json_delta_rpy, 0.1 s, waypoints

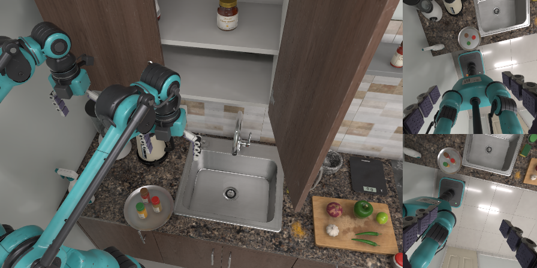R 300 -311 781, 0 0 -100, 0 -100 0, 116. L 363 -43 811, 0 0 -100, 0 -100 0, 116. Camera -171 -506 1485, 61 15 -78, 20 -98 -3

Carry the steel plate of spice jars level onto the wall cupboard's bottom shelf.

{"right": {"position": {"x": -0.2, "y": 0.2, "z": -39.8}}, "left": {"position": {"x": -0.1, "y": 0.0, "z": -39.5}}}
